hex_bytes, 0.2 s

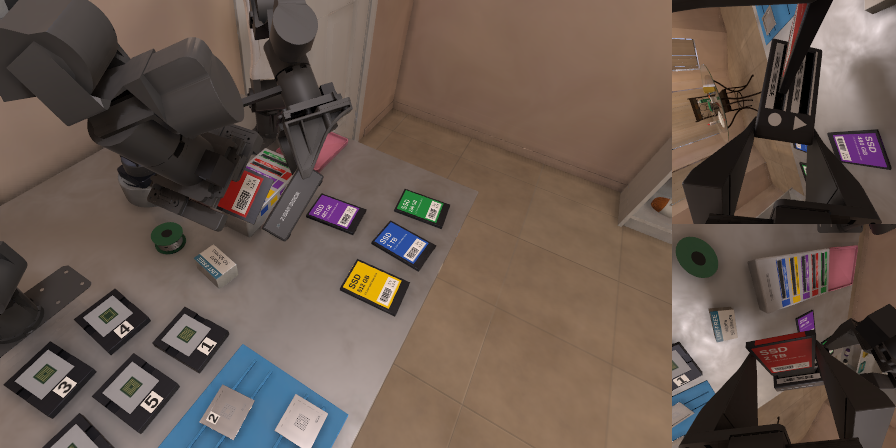R -151 345 380, 31 83 46, 35 -55 76, 69. L -27 364 419, 40 64 -66, -19 76 62, 59. Camera 530, 5 75 66, 100 -7 0

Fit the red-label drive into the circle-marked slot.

79084983B8318237DD37B801800800800800800577
